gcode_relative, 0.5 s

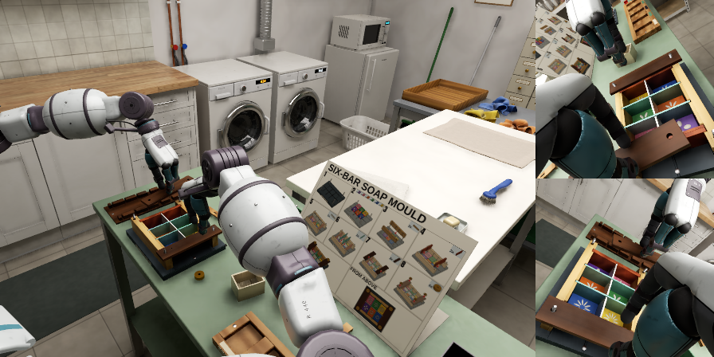R 645 -99 135, 0 0 -100, 37 93 0, 14, tips 22 34 153, 23 83 155, 9 54 93. L 719 110 130, 2 0 -100, 6 100 1, 5, tips 21 -40 153, 24 -77 155, 9 -55 79. Base. Camera 116 -647 728, 72 46 -52, 56 -83 4

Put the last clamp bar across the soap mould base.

T1 G91 G1 X0.0 Y0.0 Z0.0 A0.0 B0.0 C0.0 S14.1
T2 G91 G1 X-45.4 Y2.8 Z-5.5 A0.0 B-0.1 C-10.0 S0.0
